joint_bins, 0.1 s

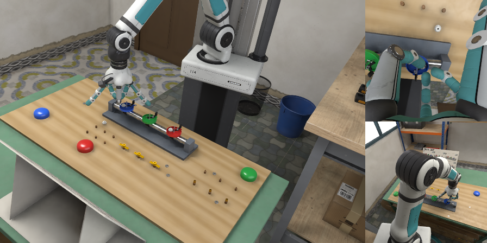R joints 33 20 117 0 43 117, 446 -253 105, 0 0 -100, -87 -49 0, 18, tips 0 -17 132, 110 -35 132, 10 14 132, -10 14 132, -111 -36 131. Torso joints 602. Base. Camera 1397 268 812, -78 -21 -58, -34 93 12

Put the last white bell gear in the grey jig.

127 138 117 128 129 143 29 128 128 128 128 128 128 128 128 128 128 128 128 128 128 128 128 128 128 128
